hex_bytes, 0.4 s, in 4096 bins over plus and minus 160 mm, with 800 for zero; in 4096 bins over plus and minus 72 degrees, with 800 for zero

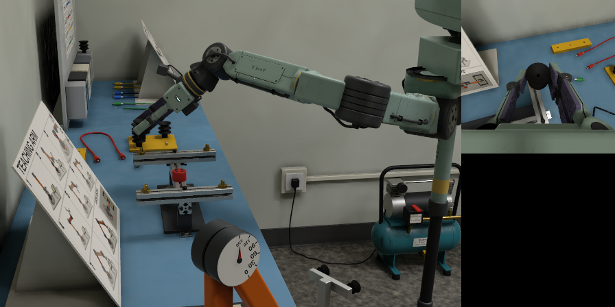R -206 438 1528, -76 64 7, 10 0 100, 38. Base. Camera 1452, 0 32 95, 100 -1 0

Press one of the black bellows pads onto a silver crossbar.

7997AE85C800800800C58800800800
